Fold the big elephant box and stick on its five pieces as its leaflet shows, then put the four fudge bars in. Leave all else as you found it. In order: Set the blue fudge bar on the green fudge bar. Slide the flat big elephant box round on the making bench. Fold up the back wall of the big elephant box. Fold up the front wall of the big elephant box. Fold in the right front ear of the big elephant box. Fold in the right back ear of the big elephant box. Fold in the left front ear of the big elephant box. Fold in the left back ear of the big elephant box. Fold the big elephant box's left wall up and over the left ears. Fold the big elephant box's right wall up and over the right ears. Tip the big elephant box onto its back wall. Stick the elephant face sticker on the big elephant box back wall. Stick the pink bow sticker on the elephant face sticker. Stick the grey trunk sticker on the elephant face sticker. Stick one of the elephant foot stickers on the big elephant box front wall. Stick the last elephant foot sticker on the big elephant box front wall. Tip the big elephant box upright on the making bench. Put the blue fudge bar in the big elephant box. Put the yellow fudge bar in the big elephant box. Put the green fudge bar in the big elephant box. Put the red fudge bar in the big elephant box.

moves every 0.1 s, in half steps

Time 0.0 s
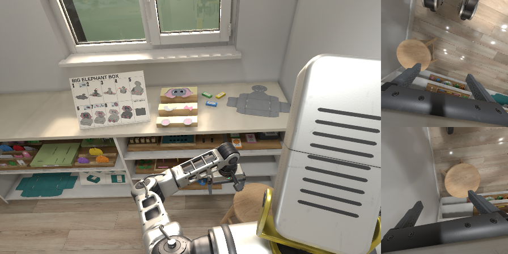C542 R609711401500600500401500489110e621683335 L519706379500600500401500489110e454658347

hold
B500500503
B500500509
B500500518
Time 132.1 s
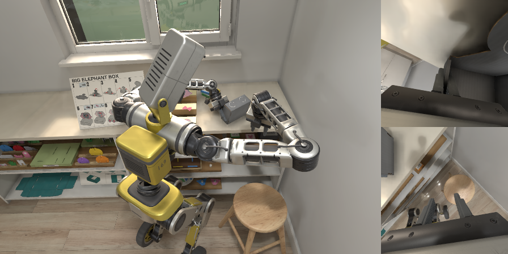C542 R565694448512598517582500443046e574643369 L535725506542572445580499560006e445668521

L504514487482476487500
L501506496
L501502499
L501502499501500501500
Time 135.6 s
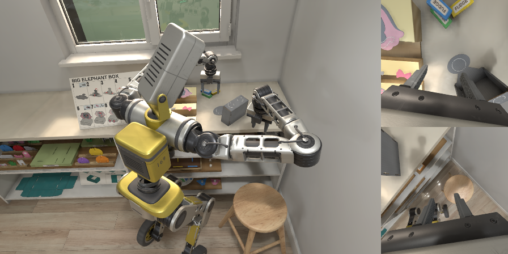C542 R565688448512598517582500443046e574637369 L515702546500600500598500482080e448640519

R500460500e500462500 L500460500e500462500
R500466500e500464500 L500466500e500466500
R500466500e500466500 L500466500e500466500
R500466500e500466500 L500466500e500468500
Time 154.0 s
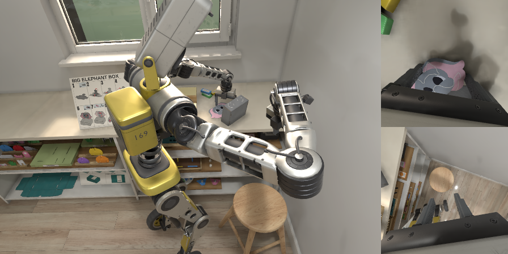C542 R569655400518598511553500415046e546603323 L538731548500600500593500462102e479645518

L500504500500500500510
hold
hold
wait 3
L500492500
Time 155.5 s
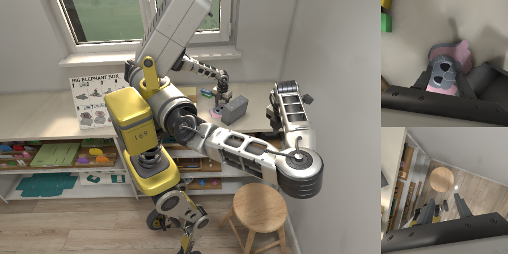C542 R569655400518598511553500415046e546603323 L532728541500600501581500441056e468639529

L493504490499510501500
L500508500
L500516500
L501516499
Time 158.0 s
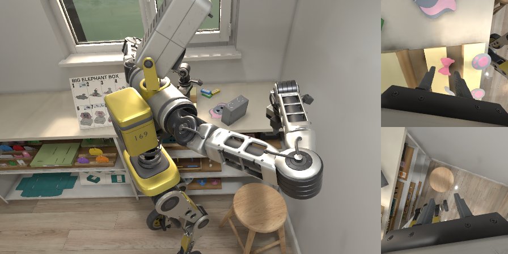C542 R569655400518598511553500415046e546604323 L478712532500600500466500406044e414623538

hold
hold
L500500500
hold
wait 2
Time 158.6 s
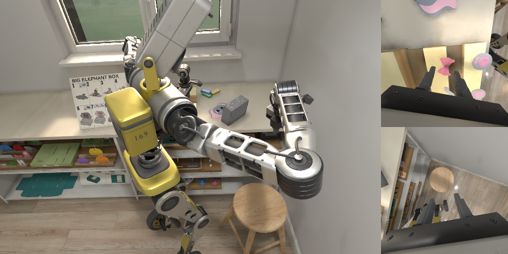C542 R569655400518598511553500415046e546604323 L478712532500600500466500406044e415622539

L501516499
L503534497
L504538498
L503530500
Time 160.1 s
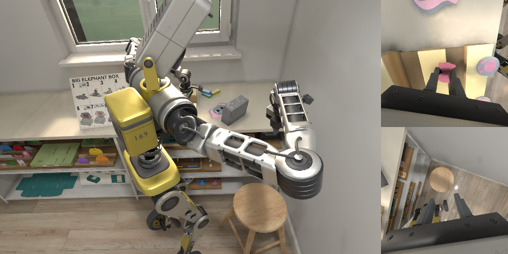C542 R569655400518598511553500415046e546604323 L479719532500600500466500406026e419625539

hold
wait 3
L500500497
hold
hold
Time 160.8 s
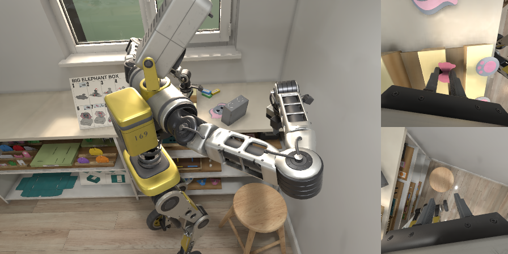C542 R569655400518598511553500415046e546604323 L479719532500600500466500406025e419625539

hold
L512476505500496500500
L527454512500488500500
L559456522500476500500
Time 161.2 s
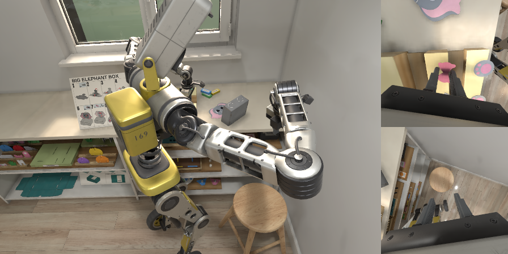C542 R569655400518598511553500415046e546604323 L483713533500600500472500404026e419624539

L585474532500464500500
L603490538500454500500
L605502540500450500500
L605512540500448500500e603516492
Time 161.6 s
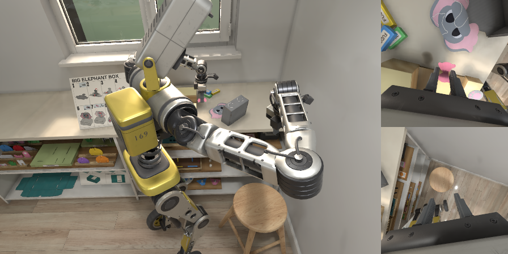C542 R569655400518598511553500415046e546604323 L501711540499600499501499400026e437625541

L603520538501450499500e607518485
L599534537501454499500
L592544536503462500500
L566552526501476499500
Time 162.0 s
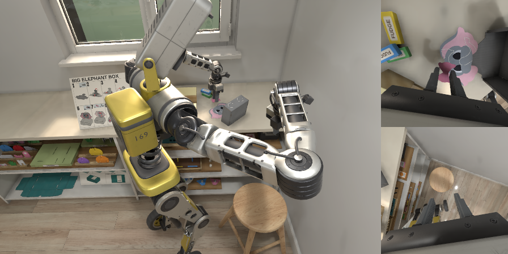C542 R569655400518598511553500415046e546604323 L525719549499600499536499407025e459631535

L536556514501490499500
L512538508
L503514503
hold
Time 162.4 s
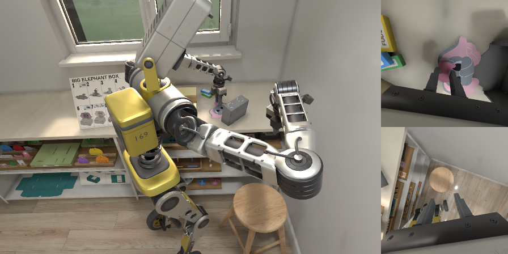C542 R569655400518598511553500415046e546604323 L527725550500600500538500408025e466637531

hold
hold
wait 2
L500512503
L502524504
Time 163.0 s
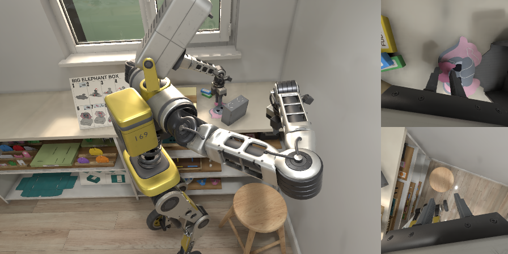C542 R569655400518598511553500415046e546604323 L527727550500600500538500407025e467638530

L501526501
L500520500
L500512500
L500504500500500500510
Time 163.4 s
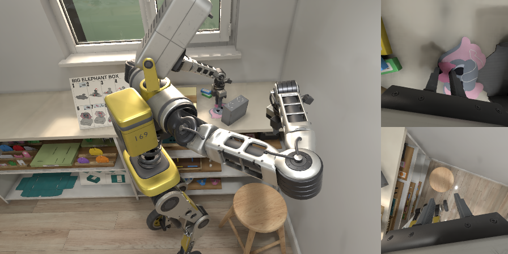C542 R569655400518598511553500415046e546604323 L527730550500600500538500407025e468641529

L500502500500500500507
hold
hold
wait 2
L497496500
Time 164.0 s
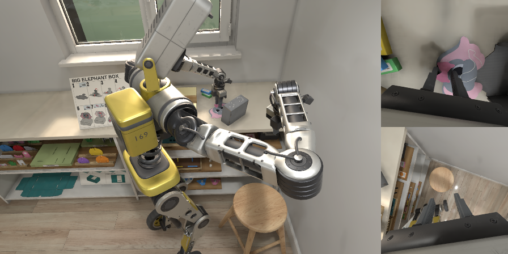C542 R569655400518598511553500415046e546604323 L528730550500600500538500407032e468641529

L499490501
L500490500
L501494499
hold
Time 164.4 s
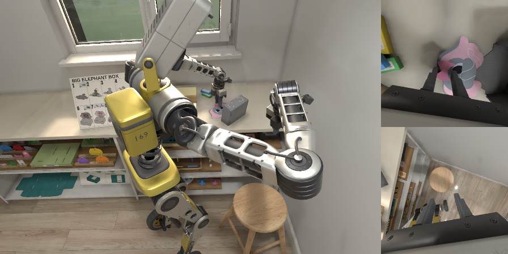C542 R569655400518598511553500415046e546604323 L527729550500600500538500407032e467639529

hold
L500498500500500500468
hold
hold
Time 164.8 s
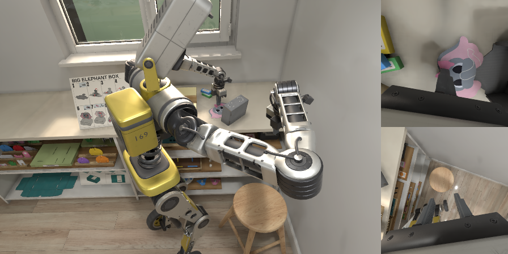C542 R569655400518598511553500415046e546604323 L527728550500600500538500408000e467639530

hold
L500502500
L500506500
L500512500
L500514500
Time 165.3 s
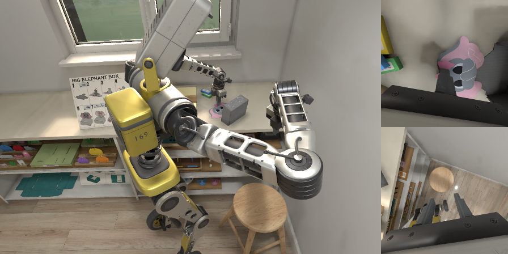C542 R569655400518598511553500415046e546604323 L527730550500600500538500407000e468640529

L500512500
L500514500
hold
hold
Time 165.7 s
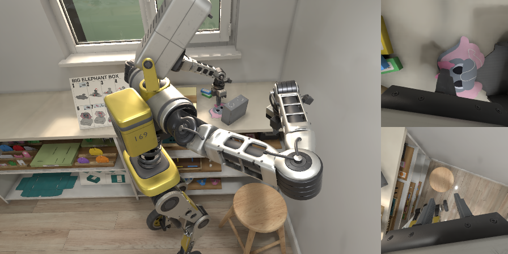C542 R569655400518598511553500415046e546604323 L527730550500600500538500408000e468640529

L500502500
L499488499
L493466499500498500500
L480446498500494500500
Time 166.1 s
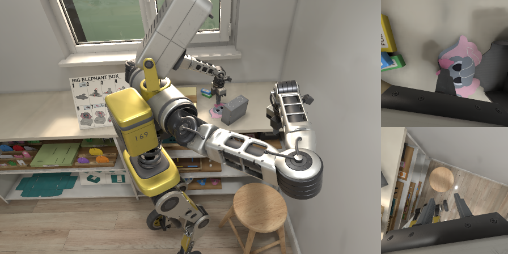C542 R570655400518598511553500415046e546604323 L526725550500600500539500408000e466638531

L452440493500480500500
L422446487500464500510
L402456485500450500507
L396464483500442500509
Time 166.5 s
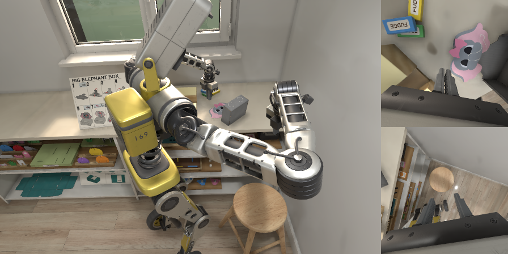C542 R569655400518598511553500415046e546604323 L510714548500600500563500422004e448628539

L395470481499436501500e396468515
L393474483499432501524e394472506
L392478482499428501500
L392480482500428500511
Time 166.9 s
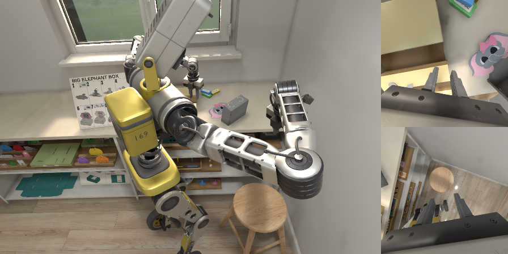C542 R569655400518598511553500415046e546603323 L487709544500600500593500463040e425622540

L392482482500430500500
L390484483499432501505
L390490483499438501500
L393494483499444501500
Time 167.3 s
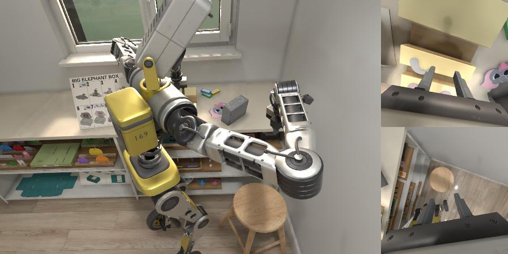C542 R569655400518598511553500415046e546604323 L464706540500600500600500510046e401621534

L393500483500452500500
L399510483500462500500
L423528486499480501500e447494457
L452540493e478500480
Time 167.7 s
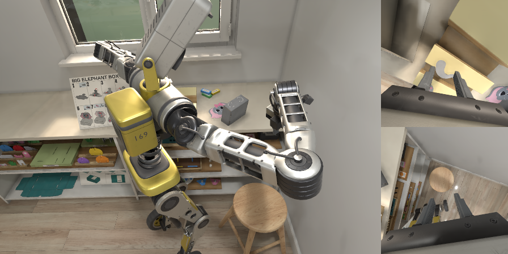C542 R569655400518598511553500415046e546604323 L445709537500600500595500532046e384619522

L477530498
L493510499500500500500
hold
hold
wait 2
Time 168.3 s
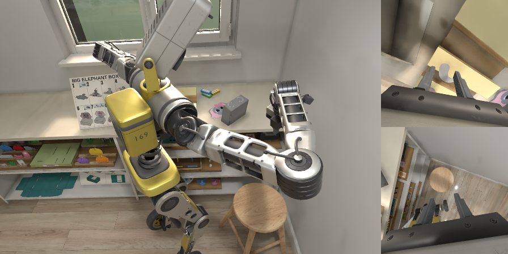C542 R569655400518598511553500415046e546604323 L443712536500600500595500532046e383619522

hold
L501500501
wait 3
L501516499
L501532499
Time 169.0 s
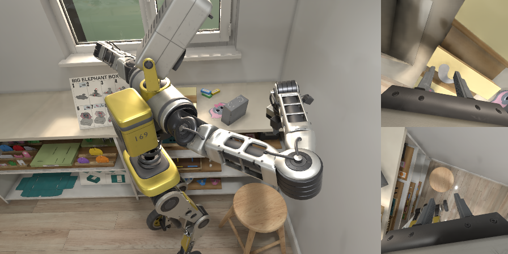C542 R569655400518598511553500415046e546604323 L444713536500600500595500532046e384620522

L501538499
L500530500500498500500
L500518497
hold
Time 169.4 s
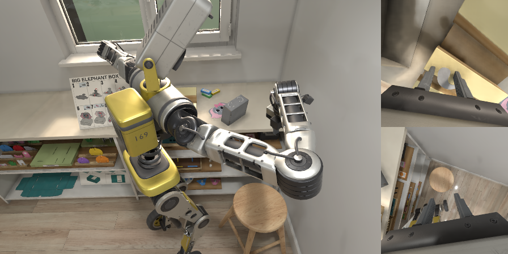C542 R569655400518598511553500415046e546604323 L444719536500600500595500532046e388620525

hold
hold
L500500500500500500480
hold
hold
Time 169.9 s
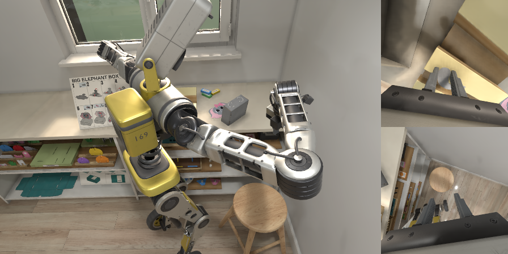C542 R569655400518598511553500415046e546604323 L444719536500600500595500533029e388620525

L501500501500500500495
hold
hold
L514478499
L533460500500496500500
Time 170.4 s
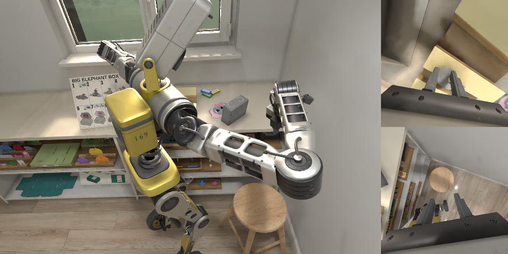C542 R569655400518598511553500415046e546604323 L446716536500600500594500533028e388620525

L565460500500488500500
L592472501500480500500
L608484501500474500500e590508553
L610492501500472500500e602504551
